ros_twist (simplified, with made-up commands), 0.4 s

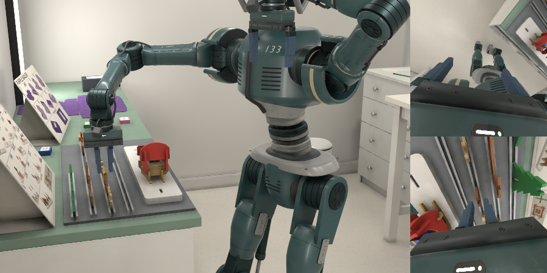R 485 -265 90, 0 1 -100, 91 -40 0, 22. L 237 166 432, 0 0 -100, 0 -100 0, 110. Base. Camera 1205 1122 620, -60 -75 -27, -78 62 -1

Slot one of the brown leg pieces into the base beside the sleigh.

right_twist: {linear: {x: -0.002, y: 0.001, z: -0.060}, angular: {x: 0.00, y: 0.00, z: 0.00}}
right_gripper: {position: 0.022}
left_twist: {linear: {x: 0.000, y: 0.000, z: 0.000}, angular: {x: 0.00, y: 0.00, z: 0.00}}
left_gripper: {position: 0.110}
cmd_vel: {linear: {x: 0.000, y: 0.000}, angular: {z: 0.000}}
